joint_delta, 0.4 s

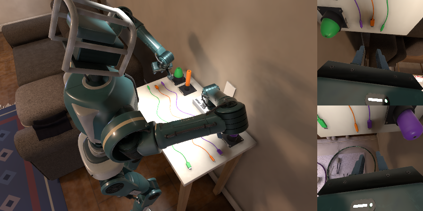R joints 109 24 -129 99 -93 89 -31, 467 -237 165, 5 -57 -82, 98 17 -5, 34. L joints 109 40 -128 114 -101 93 -29, 416 299 164, 5 56 -83, -99 16 5, 34. Torso joints 435. Base. Camera -36 -588 995, 30 59 -75, 88 -47 -2

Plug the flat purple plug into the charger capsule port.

R413474514418464525588500 L440487474448466494601500 B500500500
